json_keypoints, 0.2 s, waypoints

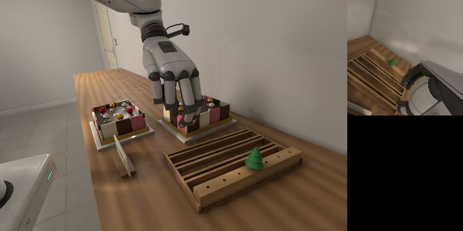R 577 -25 942, -1 0 -100, 12 -99 0, 44, tips 21 34 177, 34 99 178, 9 99 178, -14 57 94, -30 55 85. Camera 438 -406 1121, 27 87 -41, 94 -33 -6
{"arm": {"points": [578.0, -25.8, 1062.2, 573.0, 6.2, 942.3, 580.8, -57.0, 942.1], "thumb": [21.2, 33.7, 176.8], "index": [33.9, 98.6, 177.9], "middle": [9.2, 98.8, 177.9], "ring": [-14.0, 57.1, 93.8], "little": [-30.2, 55.1, 84.6]}}

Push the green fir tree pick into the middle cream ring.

{"arm": {"points": [612.1, -67.0, 1059.4, 608.5, -35.1, 939.4, 615.4, -98.7, 939.3], "thumb": [21.4, 33.4, 176.8], "index": [33.9, 99.1, 178.1], "middle": [9.1, 99.4, 177.8], "ring": [-14.0, 57.2, 93.2], "little": [-29.9, 54.9, 84.6]}}
